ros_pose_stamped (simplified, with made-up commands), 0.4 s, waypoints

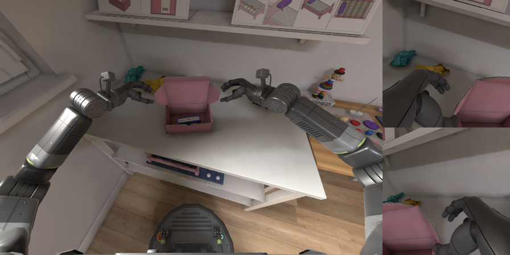R 588 -143 159, 23 76 -61, 97 -21 11, 52, tips 15 13 125, 24 80 126, 6 80 125, -10 40 66, -21 39 60. L 576 177 159, 29 -74 -61, -95 -29 -10, 52, tips 15 -13 124, 24 -80 125, 6 -81 125, -10 -40 66, -22 -39 60. Base. Head 0 46. Camera 131 0 514, 61 0 -79, 0 -100 0
right_pose: {position: {x: 0.5878, y: -0.1429, z: 0.1589}, orientation: {x: -0.683, y: -0.581, z: -0.372, w: 0.238}}
right_gripper: {position: 0.0524}
right_thumb: {thumb_x: 0.0148, thumb_y: 0.0128, thumb_z: 0.1247}
right_index: {index_x: 0.0240, index_y: 0.0800, index_z: 0.1257}
right_middle: {middle_x: 0.0059, middle_y: 0.0804, middle_z: 0.1253}
right_ring: {ring_x: -0.0097, ring_y: 0.0403, ring_z: 0.0661}
right_little: {little_x: -0.0210, little_y: 0.0389, little_z: 0.0601}
left_pose: {position: {x: 0.5762, y: 0.1774, z: 0.1587}, orientation: {x: 0.705, y: -0.553, z: 0.381, w: 0.226}}
left_gripper: {position: 0.0523}
left_thumb: {thumb_x: 0.0149, thumb_y: -0.0129, thumb_z: 0.1242}
left_index: {index_x: 0.0237, index_y: -0.0801, index_z: 0.1251}
left_middle: {middle_x: 0.0062, middle_y: -0.0805, middle_z: 0.1247}
left_ring: {ring_x: -0.0100, ring_y: -0.0402, ring_z: 0.0658}
left_little: {little_x: -0.0216, little_y: -0.0389, little_z: 0.0596}
base: {forward: 0.0000, left: 0.0000, turn_left: 0.000}
head: {pan: -0.001, tilt: 0.798}

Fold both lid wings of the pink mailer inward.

right_pose: {position: {x: 0.6036, y: -0.1463, z: 0.1629}, orientation: {x: -0.588, y: -0.692, z: -0.335, w: 0.253}}
right_gripper: {position: 0.0522}
right_thumb: {thumb_x: 0.0148, thumb_y: 0.0130, thumb_z: 0.1248}
right_index: {index_x: 0.0240, index_y: 0.0801, index_z: 0.1256}
right_middle: {middle_x: 0.0059, middle_y: 0.0803, middle_z: 0.1259}
right_ring: {ring_x: -0.0097, ring_y: 0.0405, ring_z: 0.0663}
right_little: {little_x: -0.0207, little_y: 0.0388, little_z: 0.0600}
left_pose: {position: {x: 0.5924, y: 0.1812, z: 0.1637}, orientation: {x: 0.610, y: -0.672, z: 0.343, w: 0.242}}
left_gripper: {position: 0.0521}
left_thumb: {thumb_x: 0.0150, thumb_y: -0.0131, thumb_z: 0.1242}
left_index: {index_x: 0.0234, index_y: -0.0799, index_z: 0.1248}
left_middle: {middle_x: 0.0062, middle_y: -0.0806, middle_z: 0.1247}
left_ring: {ring_x: -0.0100, ring_y: -0.0403, ring_z: 0.0656}
left_little: {little_x: -0.0213, little_y: -0.0389, little_z: 0.0597}
